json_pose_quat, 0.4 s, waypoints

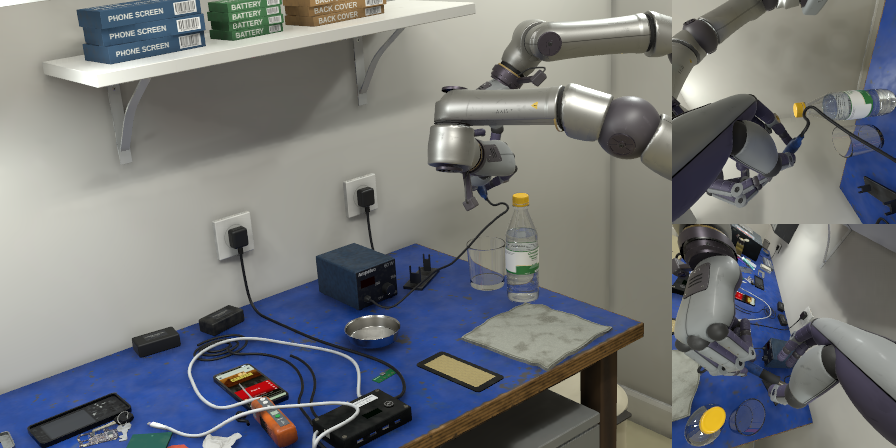R 665 43 291, 4 4 -100, 82 56 6, 40, tips 16 23 137, 25 80 138, 5 80 138, -11 31 88. L 637 87 251, 53 -62 -59, 70 70 -11, 0, tips 16 -37 136, 23 -63 138, 6 -31 80, -11 -28 70. Camera 69 1690 780, 46 -83 -33, -88 -46 -9
{"right": {"position": [0.665, 0.043, 0.291], "rotation": [0.008, 0.467, 0.884, 0.029], "gripper": 0.040, "thumb": [0.016, 0.023, 0.137], "index": [0.025, 0.080, 0.138], "middle": [0.005, 0.080, 0.138], "ring": [-0.011, 0.031, 0.088]}, "left": {"position": [0.637, 0.087, 0.251], "rotation": [0.400, 0.319, 0.831, -0.218], "gripper": 0.000, "thumb": [0.016, -0.037, 0.136], "index": [0.023, -0.063, 0.138], "middle": [0.006, -0.031, 0.080], "ring": [-0.011, -0.028, 0.070]}}

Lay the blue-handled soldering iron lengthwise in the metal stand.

{"right": {"position": [0.665, 0.045, 0.281], "rotation": [0.008, 0.470, 0.882, 0.030], "index": [0.025, 0.079, 0.138]}, "left": {"thumb": [0.019, -0.049, 0.133], "index": [0.022, -0.051, 0.133], "middle": [0.005, -0.031, 0.079]}}
